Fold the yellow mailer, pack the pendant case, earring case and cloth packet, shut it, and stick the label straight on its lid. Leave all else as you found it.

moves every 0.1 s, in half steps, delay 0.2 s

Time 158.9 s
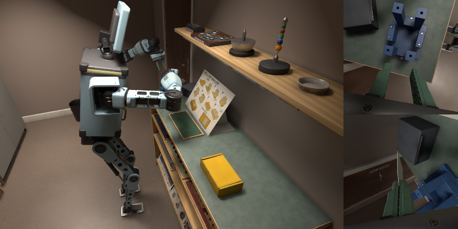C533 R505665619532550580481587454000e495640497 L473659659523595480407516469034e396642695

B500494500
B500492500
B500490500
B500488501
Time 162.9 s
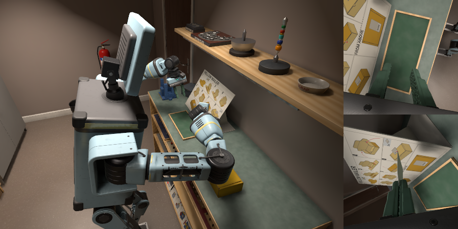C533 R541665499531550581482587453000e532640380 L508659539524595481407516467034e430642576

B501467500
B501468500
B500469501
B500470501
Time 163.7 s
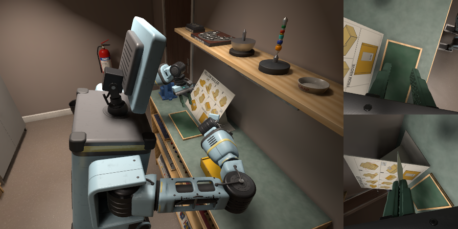C533 R550665471530550581483587453000e542640350 L516659511524595481407516466034e439642545

B500478500
B501479500
B501481501
B500483501
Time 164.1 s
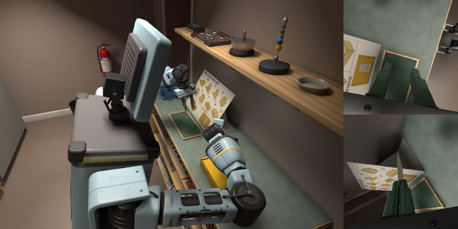C533 R552665462530550581483587453000e545640340 L519659502524595481407516466034e441642536

B500485500
B500486500
B500488500
B500490500
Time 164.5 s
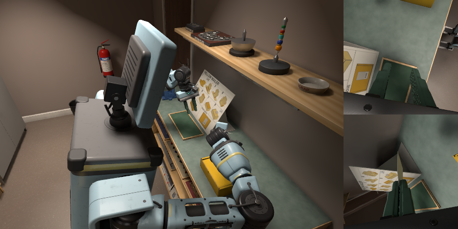C533 R554665456530550581483587453000e547640335 L521659496524595481407516466034e443642530

B500493500
B500495501
B500496501
hold
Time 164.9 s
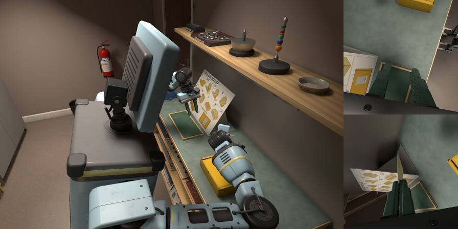C533 R555665452530550581483587453000e549640331 L522659492524595481407516466034e444642526

hold
hold
R493516479503508497500 L509506478501500504500
R487534452507516496500 L521514449503502511500
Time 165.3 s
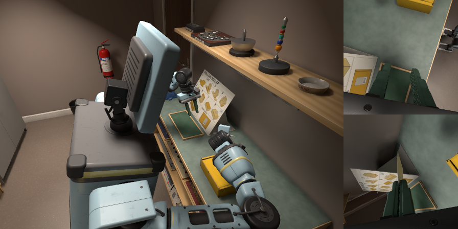C533 R556665452530550581483587453000e549640330 L522659491524595481408516466034e444642525

R484544435511520495500 L534520423504504516500e581502477
R483544430511522492500e470602449 L541522410504504518500e591486471
R479548432511522492500e453624451 L541524405505504520500e595474464
R480550433511522492500e439622451 L539526405505504520500e597472457
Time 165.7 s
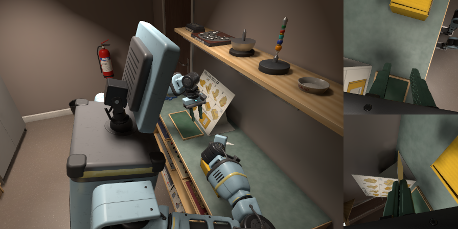C533 R552673439543543579481590462000e545656320 L529663476513598483405507468034e461642520

R481548432511524492500e430610451 L541524405505502520500e594470448
R480546430511524495500e419602450 L543524403504502521500e593468438
R481542437510520493500e419586453 L541524405504504521500e589472428
R487534449507516493500e424568462 L540524403505504520500e585482418
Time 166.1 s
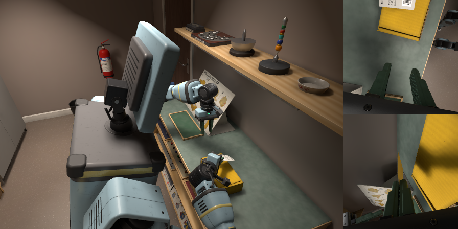C533 R547683424558534574479594473000e530681309 L538668455496599487405492470034e482635509

R492520472504510496500 L540524406505504520500e579478412
L538522410504504518500e570484408
L532516427503502514500e552494419
L522514448501502510500
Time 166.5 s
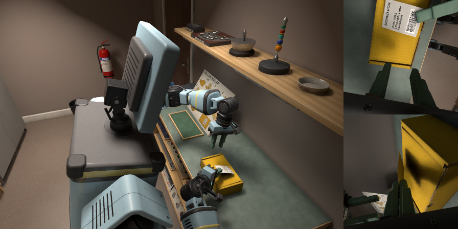C533 R545688416565529570480596478000e520690304 L547673434480598491406478473034e500631489

L512508475501500504500
hold
L500500500
R500500500
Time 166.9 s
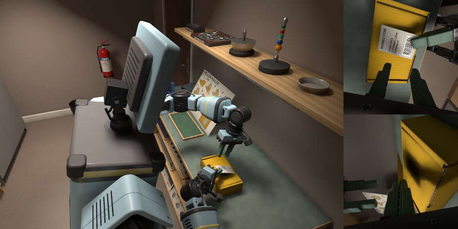C533 R545688417565529570480596478000e520690304 L550675427475597493407474473034e505631481

L500500500
hold
L500498500
hold
L503498500
hold
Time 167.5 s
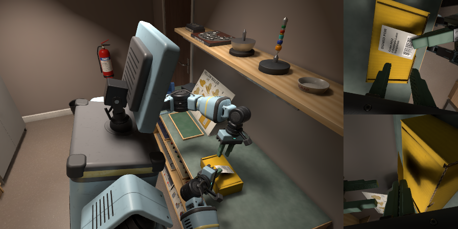C533 R545688417565529570480596478000e520690304 L550675427475597493407474473034e505631481

L500500500
hold
R497504500 L502512493498500507500
R494510500 L507532482494500520500e516508462
R496516499 L510546473492500527500e524512444
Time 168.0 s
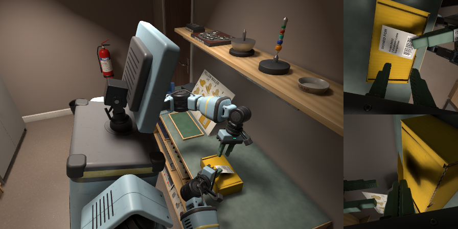C533 R545688417565529570481596478000e520690304 L550675427475597492407474473034e505632480

R499518499 L513550471492500530500e525522428
R499520499 L512548475492500524500
R500518500 L506538486496500513500
R500514500 L501530496499500504500
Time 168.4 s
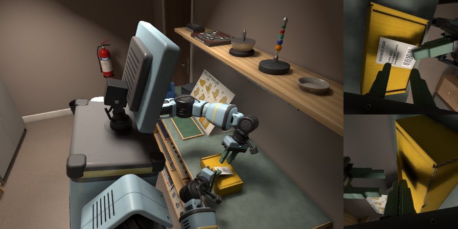C533 R544691416565529570480596478000e518692303 L552685421456589487415454475034e510636466

L500526500500500503500
L501518499
hold
hold
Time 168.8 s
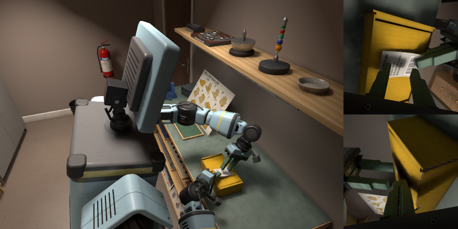C533 R544694416565529570481596478000e517692302 L553691420452586486417450476034e511639463

hold
R500498500500500500512
R500496500
R500494500
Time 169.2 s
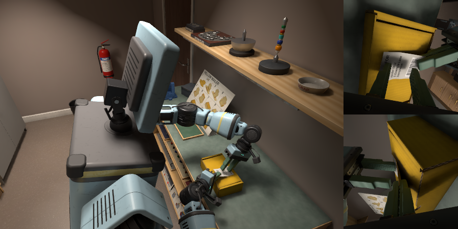C533 R544694416565529570480596478000e517692302 L553691420452586486417449476033e511639462

R497494497
R490494490
R483496480
R482496476500498500500
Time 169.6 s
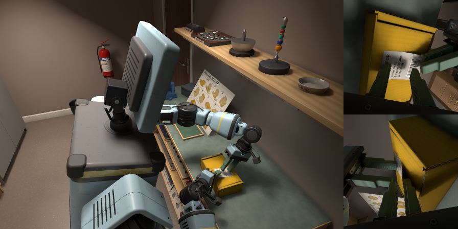C533 R544693416565529570480596478012e517692302 L553692420452586486417450475034e511640462

R485494476
R496494476499494501500e511478468
R508492476496486504500
R525488468493478504500
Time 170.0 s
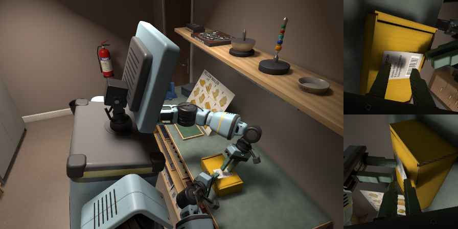C533 R541692411564529571481596478012e515692298 L553692420452586486417450475034e511640462

R535484458490470504500 L499502501500500497500
R540482453490464507500 L499506501504500487500
R541480450490462507500e531370420 L497508500508500476500
R538482453491466505500 L497510500509500472500
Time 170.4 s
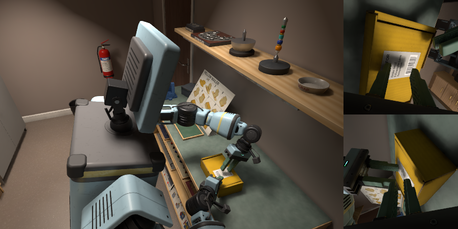C533 R546689403549536580483593469012e523672280 L553692420454588486416452475033e510639465

R533484460493474504500 L497510500508500470500
R522490476496484504500 L500510500508500470500
L499508499509500472500e488486534
L499510499509500472500
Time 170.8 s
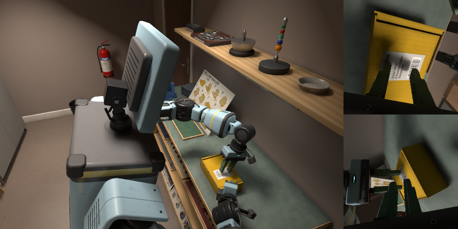C533 R554685393529542586487591460012e527651270 L553693420474596492408473473033e507638475

L500510500508500470500
L500512500508500470500
L500512500509500475500
L500508500506500486500
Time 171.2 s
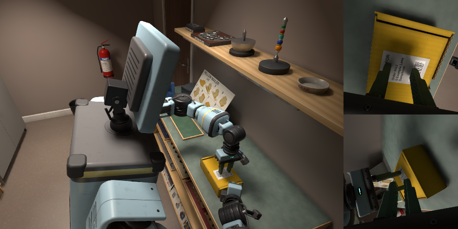C533 R554685393527543586487590459012e527650270 L552695420494600498404494471034e505636479

hold
hold
hold
R500498500500500500538 L500488500500500500500
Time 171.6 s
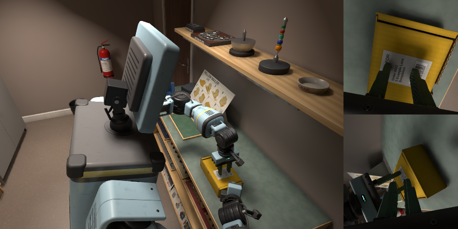C533 R554685393527543586487590459012e527650270 L552695420507600502404507471034e504635482

L499470501
L499462504
L497466508
L493464518500500503500
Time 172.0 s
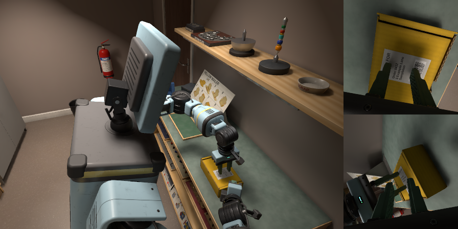C533 R554685393527543586487590459030e527650270 L552692420507600502404507472034e504633482

L484456529497500506500e485472525
L478442541497500506500
L475434546498500507500
R500502500 L477442542498500507500
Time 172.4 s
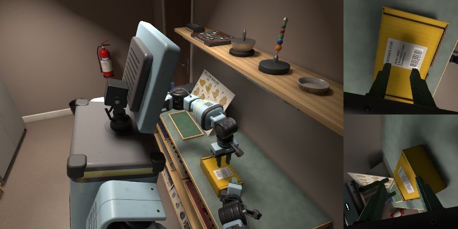C533 R554685393527543586487590459050e527650270 L550682425504600501404505471034e500627488

L482456531500500506500
L491476517
L497492503499500501500
L500500500
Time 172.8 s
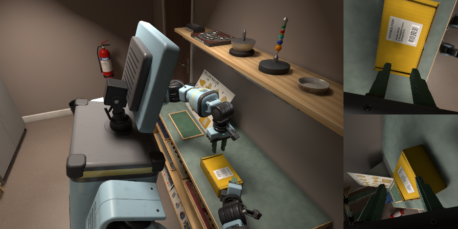C533 R554685393527543586487590459050e527650270 L545671433501600500404501472034e497622493

hold
hold
hold
L500502500
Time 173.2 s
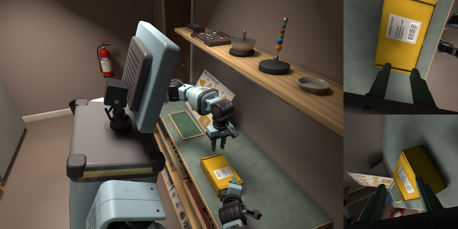C533 R554685393527543586487590459050e527650270 L545670433500600500404500472034e497623494

hold
L500502500
hold
hold
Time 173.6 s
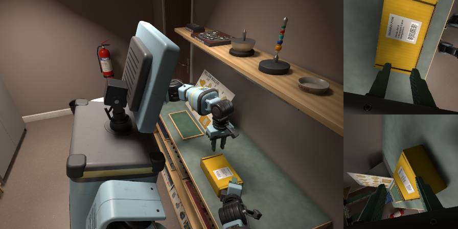C533 R554685393527543586487590459050e527650270 L545670433500600500404500472034e497623494

hold
hold
hold
hold
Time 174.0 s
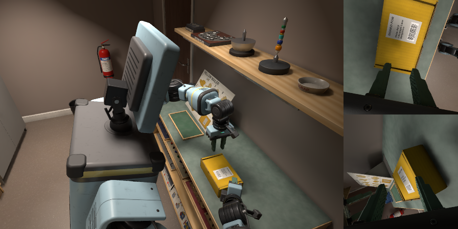C533 R554685393527543586487590459050e527650270 L545670433500600500404500472034e497623494

done
